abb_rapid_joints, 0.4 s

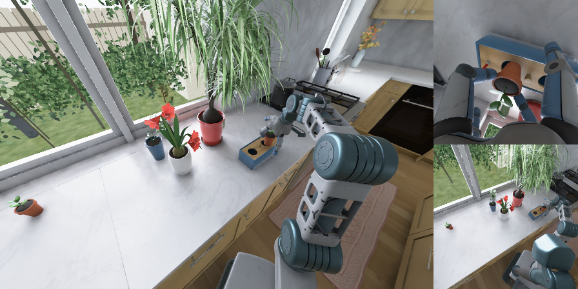R joints -14 -6 12 92 -11 51 -96, 663 249 1070, 35 26 -90, -59 81 0, 53, tips 0 -36 157, 100 0 155, 0 37 157, -98 0 156. Torso joints 579. Base. Head 30 43. Camera 12 204 1556, 63 36 -69, 50 -87 0
MoveAbsJ [-13.9,-6.0,12.4,91.5,-11.3,50.5,-95.6], vmax, fine, tool0;
g_MoveTo 53.5;
Set_thumb [0.0,-35.9,156.5];
Set_index [100.5,0.0,154.8];
Set_middle [0.0,36.6,156.7];
Set_ring [-97.7,0.0,156.2];
Set_torso [579.0];
Set_base [0.0,0.0,0.0];
Set_head [29.8,43.4];

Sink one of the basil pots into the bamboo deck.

MoveAbsJ [-15.0,-5.9,16.3,86.9,-10.3,50.6,-94.8], vmax, fine, tool0;
g_MoveTo 38.7;
Set_thumb [0.0,-23.8,152.7];
Set_index [100.1,0.0,155.0];
Set_middle [0.0,16.8,149.7];
Set_ring [-97.6,0.0,156.3];
